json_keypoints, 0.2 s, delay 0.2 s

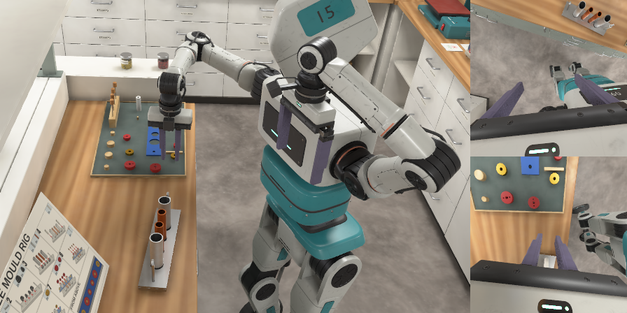R 347 -301 138, 1 1 -100, -86 50 0, 32. L 252 215 455, 0 0 -100, 0 -100 0, 128. Base. Camera 870 970 1169, -41 -69 -60, -88 47 7
{"right": {"points": [346.0, -301.4, 258.3, 369.0, -313.7, 138.3, 324.4, -287.6, 138.2]}, "left": {"points": [252.3, 215.6, 574.5, 252.1, 141.3, 454.7, 252.1, 289.3, 454.3]}, "base": [0.0, 0.0, 0.000]}

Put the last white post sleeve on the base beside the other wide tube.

{"right": {"points": [313.7, -394.6, 257.6, 336.1, -407.6, 137.6, 291.6, -381.5, 137.5]}, "left": {"points": [252.1, 215.7, 574.4, 252.1, 141.5, 454.6, 252.1, 289.5, 454.3]}}
